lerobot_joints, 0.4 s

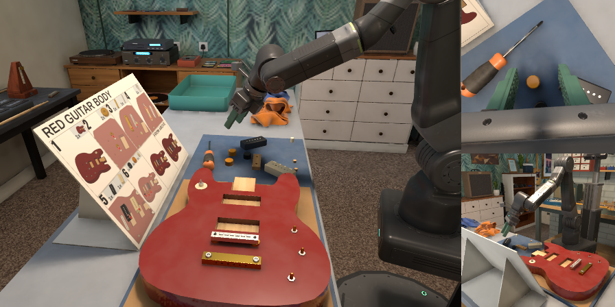R joints -12 27 91 -23 35 41, 635 12 120, 51 -12 -85, -23 -97 -1, 48. Torso joints 337. Camera 307 824 471, 34 -82 -47, -92 -39 0
{"j1.pos": -12.1, "j2.pos": 27.2, "j3.pos": 90.9, "j4.pos": -22.8, "j5.pos": 34.8, "j6.pos": 41.4, "grip.pos": 43, "t1.pos": 337.3}

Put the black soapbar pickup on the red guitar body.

{"j1.pos": -1.4, "j2.pos": 24.4, "j3.pos": 88.8, "j4.pos": 10.1, "j5.pos": 38.1, "j6.pos": -19.1, "grip.pos": 43, "t1.pos": 337.3}
